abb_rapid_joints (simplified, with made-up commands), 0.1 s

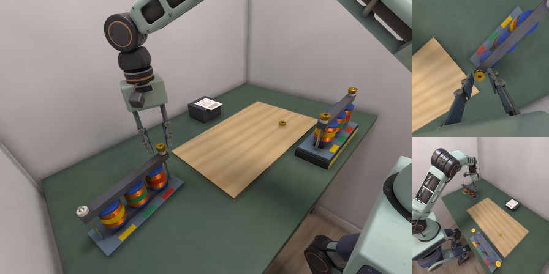R joints 8 47 46 81 -34 66 -117, 567 200 958, 0 0 -100, 35 94 0, 40. Torso joints 348. Base. Camera 130 384 1276, 64 -52 -57, -68 -73 -9
MoveAbsJ [7.6,46.9,45.6,81.0,-34.5,66.3,-116.5], v10, fine, tool0;
g_MoveTo 40.3;
Set_torso [348.3];
Set_base [0.0,0.0,0.0];

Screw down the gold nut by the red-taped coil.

MoveAbsJ [10.2,49.0,50.7,81.0,-38.7,68.2,-138.2], v300, fine, tool0;
Set_base [-0.1,-0.1,0.0];
